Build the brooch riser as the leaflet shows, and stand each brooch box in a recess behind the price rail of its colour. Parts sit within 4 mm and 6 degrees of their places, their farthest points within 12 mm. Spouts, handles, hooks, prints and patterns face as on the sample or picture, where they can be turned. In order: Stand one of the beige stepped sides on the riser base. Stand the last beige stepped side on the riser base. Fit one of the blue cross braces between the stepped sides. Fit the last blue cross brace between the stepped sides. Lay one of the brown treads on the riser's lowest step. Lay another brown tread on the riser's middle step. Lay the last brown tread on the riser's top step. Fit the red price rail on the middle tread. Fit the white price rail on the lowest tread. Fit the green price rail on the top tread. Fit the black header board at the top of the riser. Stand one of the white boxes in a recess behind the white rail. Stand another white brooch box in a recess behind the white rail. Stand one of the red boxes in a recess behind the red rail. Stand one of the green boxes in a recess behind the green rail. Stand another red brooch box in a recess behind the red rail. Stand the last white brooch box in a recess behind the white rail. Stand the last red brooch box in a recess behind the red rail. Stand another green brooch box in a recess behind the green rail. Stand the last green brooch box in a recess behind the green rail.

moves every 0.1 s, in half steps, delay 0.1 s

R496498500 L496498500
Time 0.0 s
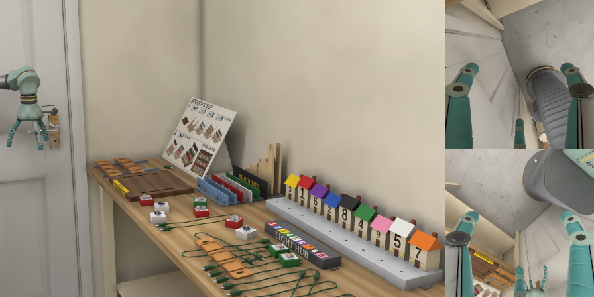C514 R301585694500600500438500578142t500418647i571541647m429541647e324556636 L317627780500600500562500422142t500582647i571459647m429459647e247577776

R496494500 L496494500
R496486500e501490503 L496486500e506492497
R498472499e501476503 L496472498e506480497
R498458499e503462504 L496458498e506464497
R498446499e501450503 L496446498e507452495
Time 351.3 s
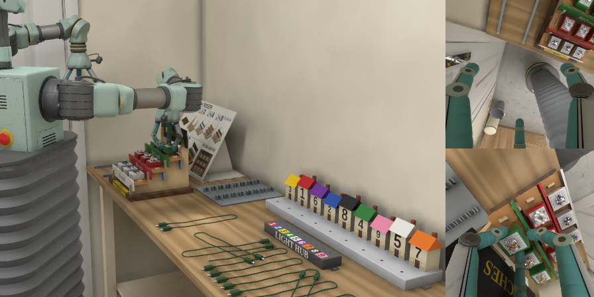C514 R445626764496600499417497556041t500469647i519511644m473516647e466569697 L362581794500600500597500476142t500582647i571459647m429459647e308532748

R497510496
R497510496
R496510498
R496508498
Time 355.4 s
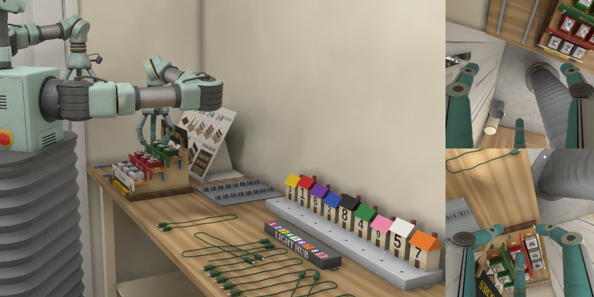C514 R438611724495600498406496533062t500461646i533520647m466520647e482563670 L362581794500600500597500476142t500582647i571459647m429459647e308532748

done
